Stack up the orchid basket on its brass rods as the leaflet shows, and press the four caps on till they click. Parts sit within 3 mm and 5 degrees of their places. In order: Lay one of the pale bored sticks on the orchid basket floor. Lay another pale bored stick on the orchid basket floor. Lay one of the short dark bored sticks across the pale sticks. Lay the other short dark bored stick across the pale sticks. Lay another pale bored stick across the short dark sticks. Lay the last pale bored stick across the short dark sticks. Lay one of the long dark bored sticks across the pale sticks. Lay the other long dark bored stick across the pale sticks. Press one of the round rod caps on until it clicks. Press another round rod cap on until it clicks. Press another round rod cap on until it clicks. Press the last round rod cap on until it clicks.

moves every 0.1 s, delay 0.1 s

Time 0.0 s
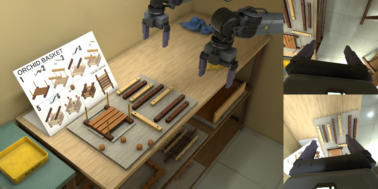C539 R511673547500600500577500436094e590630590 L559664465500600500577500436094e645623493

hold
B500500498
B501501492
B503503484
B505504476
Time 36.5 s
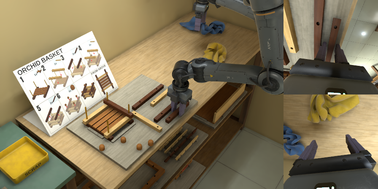C539 R576701639500600500459500409094e638658575 L536737504500600500577500436030e606654456

hold
hold
hold
hold
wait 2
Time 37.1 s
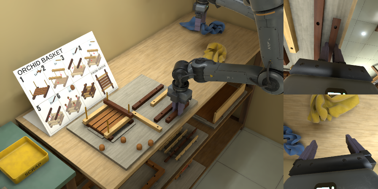C539 R576701639500600500459500409094e638658575 L536737504500600500577500436017e606654456

hold
L500487500500502500500
L498473499500505500500
L492465497500510500500
L486461495500515500500
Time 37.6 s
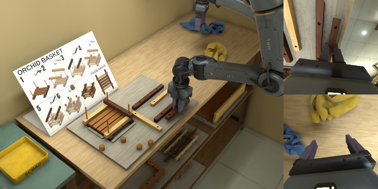C539 R576701639500600500459500409094e638658575 L536731504499600500575501434017e605653452

L478464493500517500500
L473471491500517499500
L470477490500517499500
L468482490500518500500
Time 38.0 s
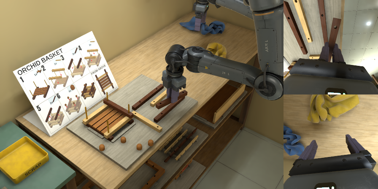C539 R576701639500600500459500409094e638658575 L527715501500600501556501417017e601654450

L467485489499518500500
L467488488499517500500
L466491488500517500500
L467493489500517500500
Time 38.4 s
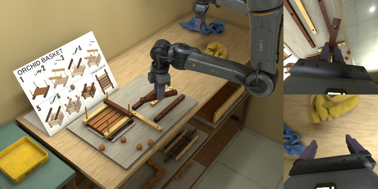C539 R576701639500600500459500409094e638658575 L512708496500600500532500405017e594657458

L467494489500517500500
L466495488500517501500
L466497489500517501500
L466498489499518500500
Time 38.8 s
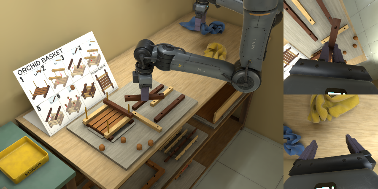C539 R576701639500600500459500409094e638658575 L497706491500600501505501400017e584659466

L466498488499518500500
L465499487500517500500
L465500488500517501500
L464501488500517501500
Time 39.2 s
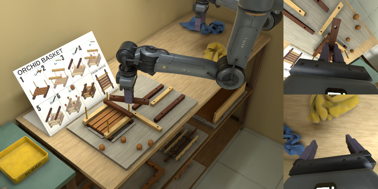C539 R576701639500600500459500409094e638658575 L482705486501600500478500402017e570658470

L463502487500517500500
L461503487500517500500
L461504487500517501500
L463505487500515501500
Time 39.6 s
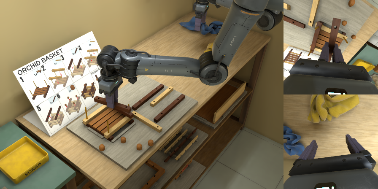C539 R576701639500600500459500409094e638658575 L465706480501600500453501412017e555655471

L470505489500512501500
L479504493500508501500
L491503497500504500500
L498501499
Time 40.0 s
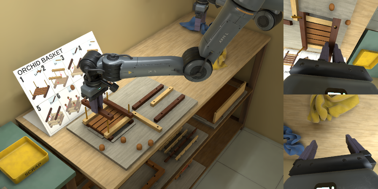C539 R576701639500600500459500409094e638658575 L452709476500600500437500422017e542650469

hold
hold
L500505500
L500509500
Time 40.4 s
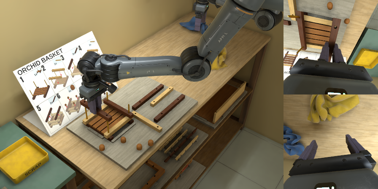C539 R576701639500600500459500409094e638658575 L451709476500600500436500423017e541650469

L500512500
L500515500
L500525500
L500533500
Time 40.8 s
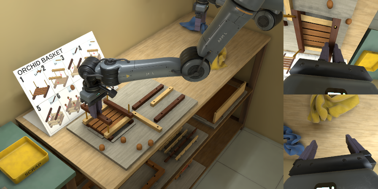C539 R576701639500600500459500409094e638658575 L451716476500600500436500423017e540649468

L500530500
L500522500500500501513
L500512500
hold
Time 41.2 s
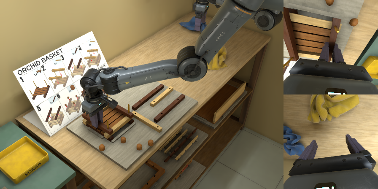C539 R576701639500600500459500409094e638658575 L451728476500600500436500423017e538648467

hold
hold
hold
hold
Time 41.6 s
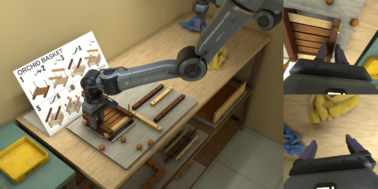C539 R576701639500600500459500409094e638658575 L451728476500600500436500423030e538648467

hold
L500488500
L501475500
L504471501
L509472502
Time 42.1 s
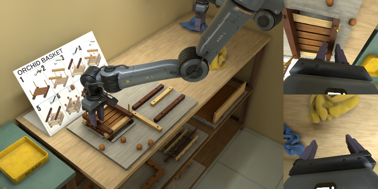C539 R576701639500600500459500409094e638658575 L452722476500600500436500423030e540649467

L518474505
L526477507
L536482510500501499500
L543486511
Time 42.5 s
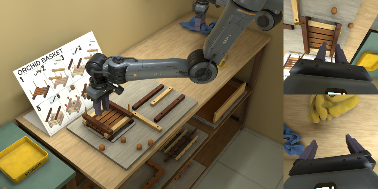C539 R576701639500600500459500409094e638658575 L459710478499600500436500423030e549653469

L547493512
L549500513500501500500
L548508513
L545514512
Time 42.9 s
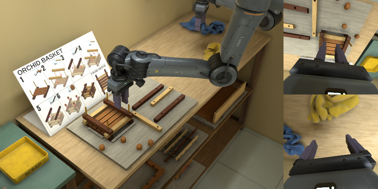C539 R576701639500600500459500409094e638658575 L479707483499600500435500424030e568658472

L538520510500501499500
L531526509
L524531507
L517533504
